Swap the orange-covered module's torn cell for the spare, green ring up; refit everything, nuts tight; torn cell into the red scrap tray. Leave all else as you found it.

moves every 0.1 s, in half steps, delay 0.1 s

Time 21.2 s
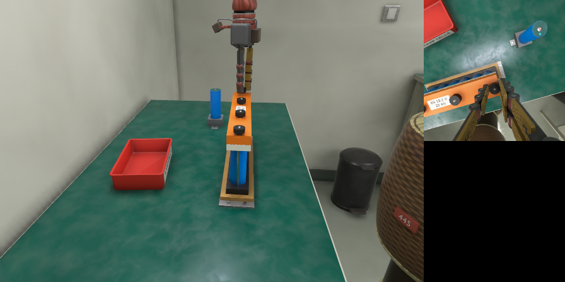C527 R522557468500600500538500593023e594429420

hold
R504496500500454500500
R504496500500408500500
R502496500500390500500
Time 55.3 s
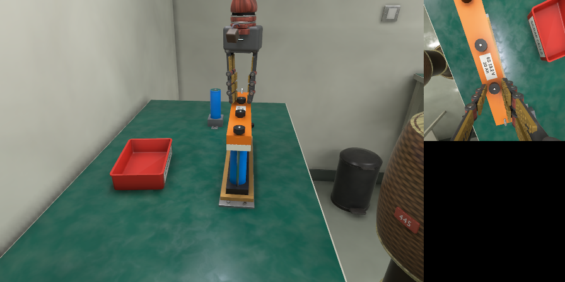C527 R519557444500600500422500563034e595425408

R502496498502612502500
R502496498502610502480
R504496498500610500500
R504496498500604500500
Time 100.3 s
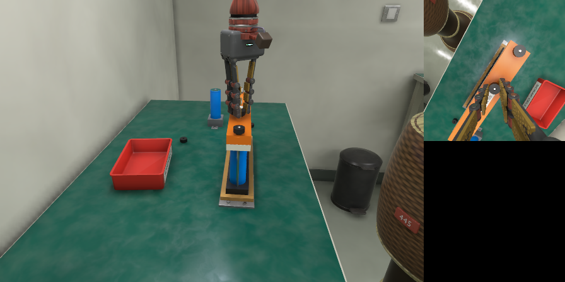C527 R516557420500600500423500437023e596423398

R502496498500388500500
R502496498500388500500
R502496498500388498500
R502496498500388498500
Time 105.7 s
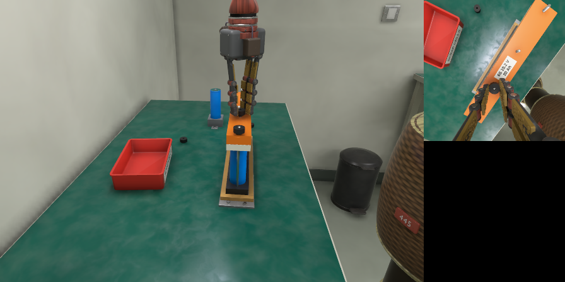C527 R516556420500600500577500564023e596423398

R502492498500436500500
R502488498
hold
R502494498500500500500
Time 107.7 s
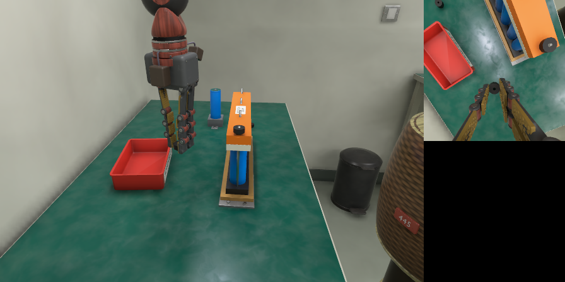C527 R479569387501600500577499436023e567443385

R485602483500588502500
R490600492500582502500
R498590496500572504500
R502574498500560504500
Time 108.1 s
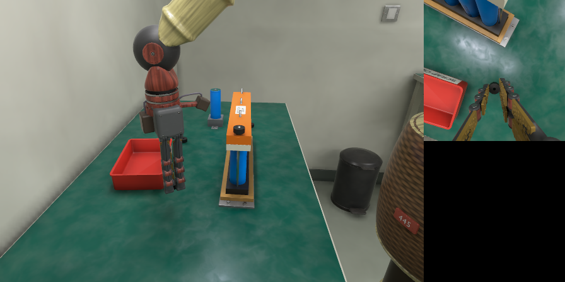C527 R475593384501600500521500402023e558456384

R504552500500536502500
R504536500500516500500
R502522500
R502514500500500502518
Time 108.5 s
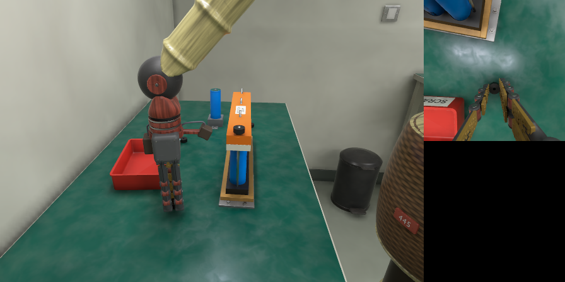C527 R475600384501600500509500400023e555462384

hold
R504498500500500500500
hold
hold
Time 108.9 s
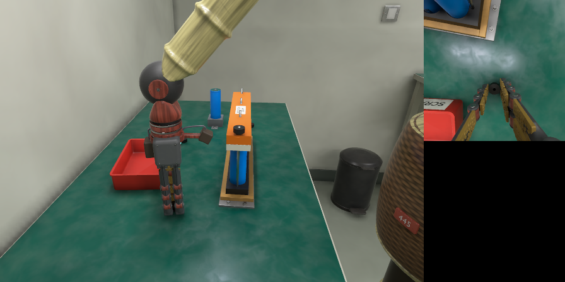C527 R475601385500600500509500400034e555462384

hold
hold
hold
R502476500500504500500
R502454500500516500500
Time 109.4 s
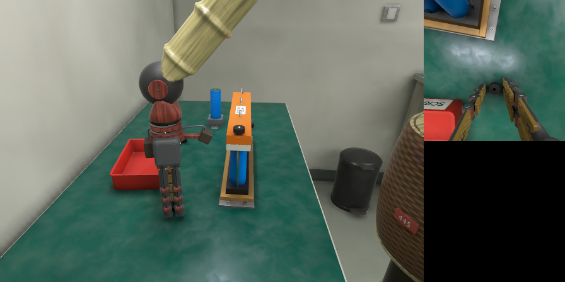C527 R475601385500600500509500400041e555461384

R502430500500546502500
R506420502500576500500
R508406502500596500500
R512400503502608500500
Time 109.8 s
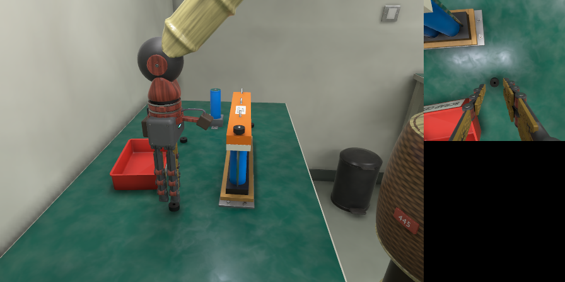C527 R476583385499600500458499409041e562451384

R516396505502612500500
R524398505500612498500
R532402509500612498500
R544406512500612500500
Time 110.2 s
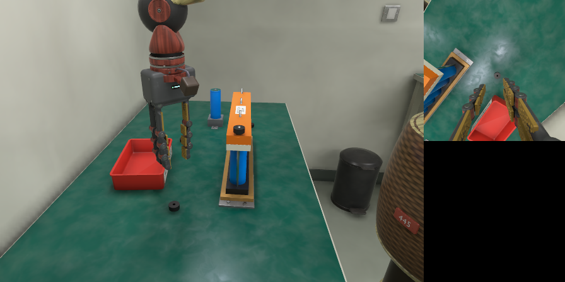C527 R481562386500600500404500471041e572438384

R555414516500612500500
R569426521500612500500
R581446524500614498500
R591466526500612498500
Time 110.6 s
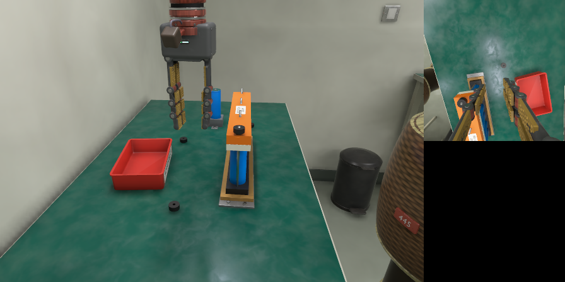C527 R495546390499600500415499553041e588426386

R593492526500610498500
R587514524500604498500
R559538517500584498500
R530550507500562498500
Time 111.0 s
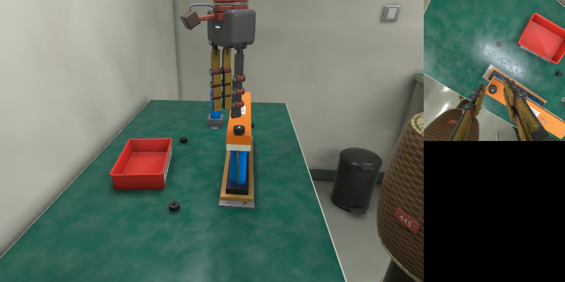C527 R512549395499600500473500596041e598421388

R510546502500534498500
R502532500502510500473
R502516500
R506506500
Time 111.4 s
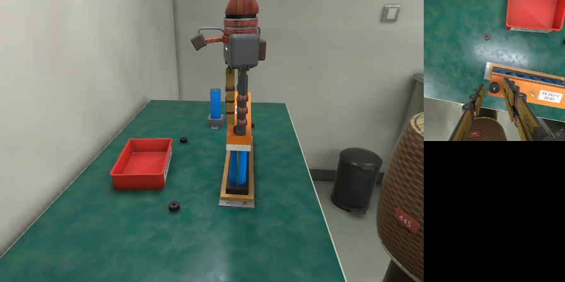C527 R512557395500600500488500599041e595423388

hold
hold
hold
hold
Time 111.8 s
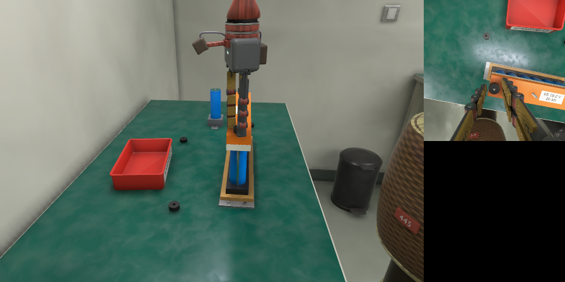C527 R513557395500600500488500599027e595423388

hold
hold
hold
R502496500498454500500
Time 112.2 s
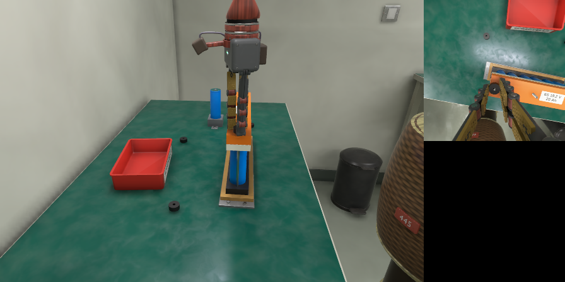C527 R513557395500600500488500599023e595423388

R502496500498408500500
R502496500500390500500
R502496500500388500500
R502496500500388500500
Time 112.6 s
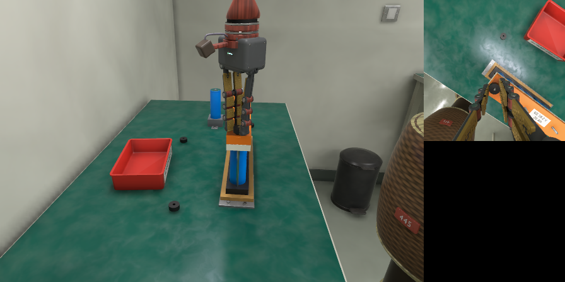C527 R513557395500600500430500572023e595423388

R502496500498390500500
R502496500498390500500
R502496500500388498500
R502496500500388498500
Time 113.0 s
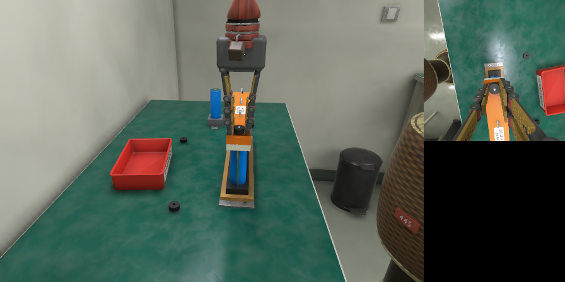C527 R513557395500600500401500486023e595423388

R502496500500390498500
R502496500498390498500
R502496500498388498500
R502496500500388500500
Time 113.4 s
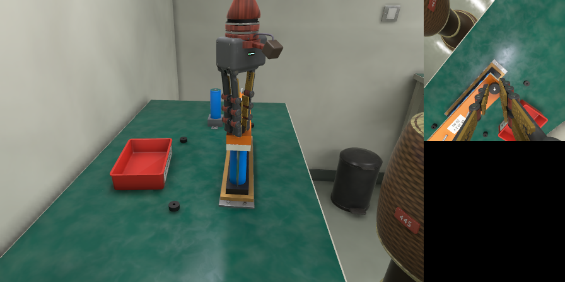C527 R513557396500600500436500423023e595423388

R502496498500388500500
R502496498500388500500
R502496498500390500500
R502496500500390500500
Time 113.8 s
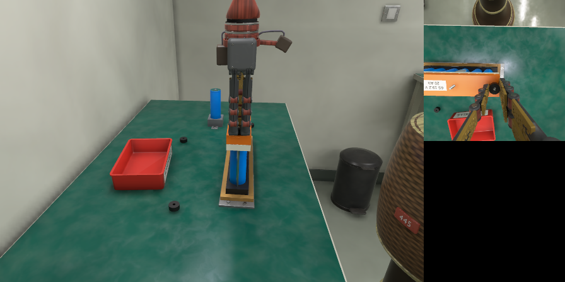C527 R513557396500600500524500403023e595423388

R502496500500388500500
R502496500500388498500
R502496500498390498500
R502496500498390500500
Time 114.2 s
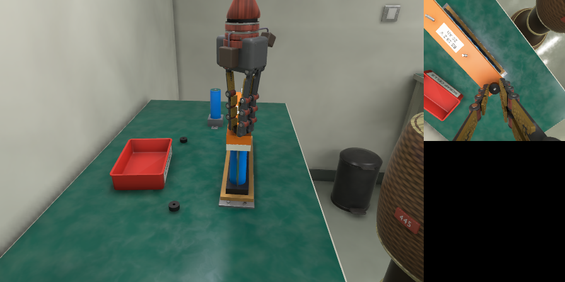C527 R513557395500600500583500444023e595423388

R502496500498388500500
R502496500500388500500
R502496500500390500500
R502496500500390500500
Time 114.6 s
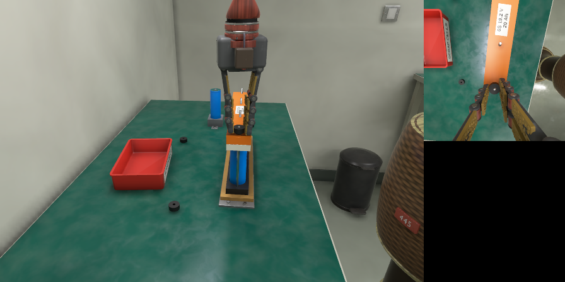C527 R513557395500600500597500524023e595423388

R502496500500388498500
R502496500500388498500
R502496500500396500511
R502496500500436500500
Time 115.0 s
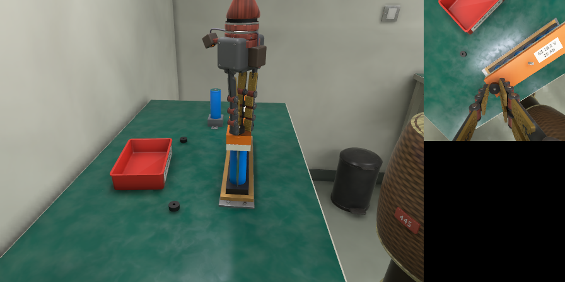C527 R513557395500600500540500592023e595423388

R502496500500478500500
R502496500500496500500
hold
hold
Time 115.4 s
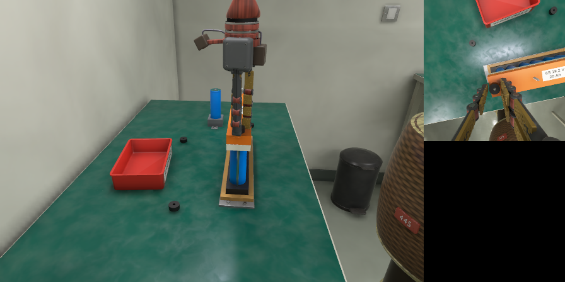C527 R513557395500600500530500596034e595423388

hold
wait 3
R502498502
hold
hold
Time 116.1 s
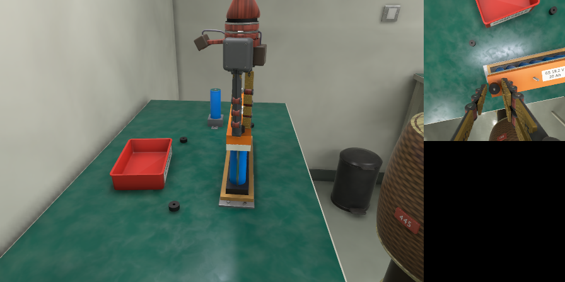C527 R513557396500600500530500595034e595423388

hold
R502498500500546500500
R502498500500594500500
R502498500500610500500
R504496498500610500500
